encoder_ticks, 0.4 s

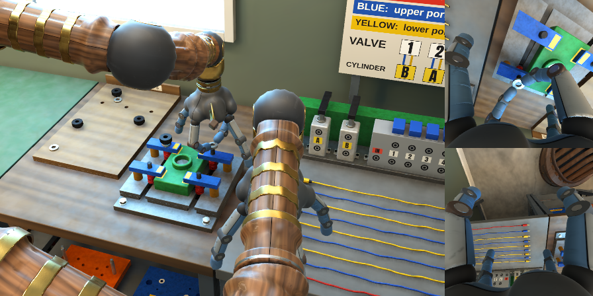R joints 46 67 -90 111 68 -98 -27, 621 -163 223, 0 0 -100, 0 100 0, 195, tips 0 -110 179, 109 0 179, 0 109 179, -109 0 179. L joints -39 83 116 98 -78 -66 -32, 660 302 110, 0 0 -100, -86 -51 0, 21, tips 0 20 162, 121 0 174, 0 -21 163, -121 0 174. Torso joints 515. Base. Camera 328 -757 952, 25 75 -61, 94 -34 -3
2576,2808,1023,3310,2821,933,1740,195,0,-110,179,109,0,179,0,109,179,-109,0,179,1602,2994,3364,3163,1157,1299,1681,21,0,20,162,121,0,174,0,-21,163,-121,0,174,515,0,0,2048

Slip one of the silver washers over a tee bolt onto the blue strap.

2576,2808,1023,3310,2821,933,1740,195,0,-110,179,109,0,179,0,109,179,-109,0,179,1592,2985,3362,3160,1153,1310,1696,6,0,17,160,122,0,175,0,-16,159,-121,0,174,515,0,0,2048
